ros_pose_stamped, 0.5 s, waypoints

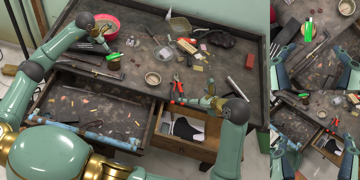R 378 -326 375, 59 49 -64, 64 -77 1, 83, tips 0 -50 96, 0 49 97. L 588 17 258, 36 -35 -86, -70 -71 0, 59, tips 0 35 96, 0 -35 97. Camera -109 -190 979, 59 5 -81, 25 -96 13
right_pose: {position: {x: 0.3783, y: -0.3261, z: 0.3745}, orientation: {x: -0.850, y: -0.311, z: -0.400, w: 0.142}}
right_gripper: {position: 0.0832}
right_thumb: {thumb_x: 0.0000, thumb_y: -0.0495, thumb_z: 0.0964}
right_index: {index_x: 0.0000, index_y: 0.0490, index_z: 0.0969}
left_pose: {position: {x: 0.5879, y: 0.0174, z: 0.2580}, orientation: {x: 0.893, y: -0.367, z: 0.241, w: 0.099}}
left_gripper: {position: 0.0586}
left_thumb: {thumb_x: 0.0000, thumb_y: 0.0348, thumb_z: 0.0964}
left_index: {index_x: 0.0000, index_y: -0.0347, index_z: 0.0969}

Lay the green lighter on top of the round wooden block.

right_pose: {position: {x: 0.3786, y: -0.3261, z: 0.3742}, orientation: {x: -0.850, y: -0.312, z: -0.400, w: 0.142}}
left_pose: {position: {x: 0.5713, y: 0.0205, z: 0.2759}, orientation: {x: 0.893, y: -0.368, z: 0.240, w: 0.099}}
left_gripper: {position: 0.0584}
left_thumb: {thumb_x: 0.0000, thumb_y: 0.0347, thumb_z: 0.0965}
left_index: {index_x: 0.0000, index_y: -0.0345, index_z: 0.0969}
